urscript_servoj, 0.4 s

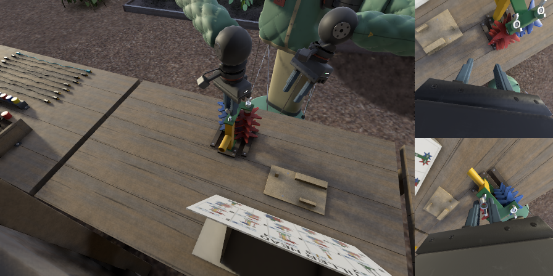R joints 106 3 -103 76 -72 82 -101, 803 229 215, 0 0 -100, -15 -99 0, 19. L joints 98 75 -88 132 85 -77 37, 623 334 223, 35 -14 -93, -36 -93 1, 47. Torso joints 591. Camera 1178 544 698, -40 -47 -79, -71 70 -6
servoj([1.8507, 0.0508, -1.7902, 1.3344, -1.2578, 1.4348, -1.7592]) # right
rq_move(212) # right
servoj([1.7170, 1.3150, -1.5426, 2.3105, 1.4768, -1.3521, 0.6532]) # left
rq_move(147) # left
set_torso([0.591])

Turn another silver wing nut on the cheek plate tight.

servoj([1.8324, 0.0526, -1.8001, 1.3449, -1.2736, 1.4167, -1.7511]) # right
rq_move(255) # right
